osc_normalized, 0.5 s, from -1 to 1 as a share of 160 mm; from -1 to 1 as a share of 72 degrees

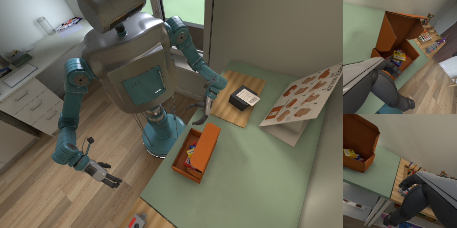R 423 -321 932, 1 22 -97, 95 30 8, 83, tips 15 -2 125, 21 96 126, 4 96 125. L 327 150 911, -30 -87 -39, -85 7 52, 73, tips 15 -3 124, 21 -91 126, 4 -91 125. Base. Camera 723 -53 1638, -53 13 -84, 44 88 -15

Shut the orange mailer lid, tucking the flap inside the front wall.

[0.000, 0.000, 0.000, 0.000, 0.000, 0.000, -0.73, 0.000, 0.000, 0.000, 0.000, 0.000, 0.000, 0.000, 0.000, 0.000, 0.572, 0.460, 0.362, 0.007, 0.218, 0.265, -0.53, 0.000, 0.000, 0.000, 0.000, 0.000, 0.000, 0.000, 0.000, 0.000, 0.000, 0.000, 0.000]
